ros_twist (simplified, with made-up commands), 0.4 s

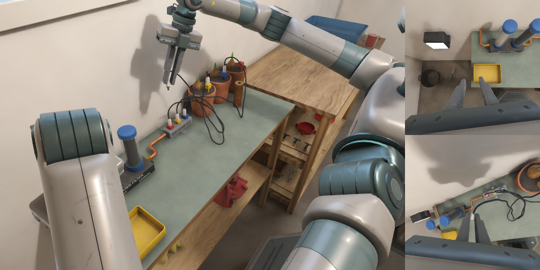R 674 109 284, 15 29 -95, -48 -82 -32, 13. L 454 566 249, 31 4 -95, 14 -99 0, 39. Base. Camera 123 639 691, 47 -60 -65, -79 -61 0

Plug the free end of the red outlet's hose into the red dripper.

right_twist: {linear: {x: 0.042, y: -0.237, z: 0.027}, angular: {x: -0.26, y: -0.36, z: 0.41}}
right_gripper: {position: 0.000}
left_twist: {linear: {x: 0.000, y: 0.000, z: 0.000}, angular: {x: 0.00, y: 0.00, z: 0.00}}
left_gripper: {position: 0.039}
cmd_vel: {linear: {x: 0.000, y: 0.000}, angular: {z: 0.000}}
